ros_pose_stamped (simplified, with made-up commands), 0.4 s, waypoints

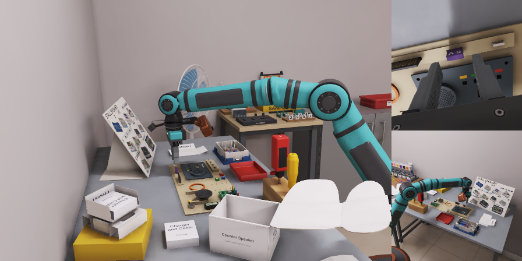R 766 -514 69, 0 -1 -100, -5 -100 1, 38. Camera 998 720 515, -24 -94 -26, -96 26 -4
pose: {position: {x: 0.7658, y: -0.5139, z: 0.0688}, orientation: {x: 1.000, y: -0.027, z: -0.001, w: 0.003}}
gripper: {position: 0.0384}

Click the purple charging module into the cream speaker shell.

pose: {position: {x: 0.7712, y: -0.5115, z: 0.0354}, orientation: {x: 0.999, y: -0.040, z: -0.001, w: -0.002}}
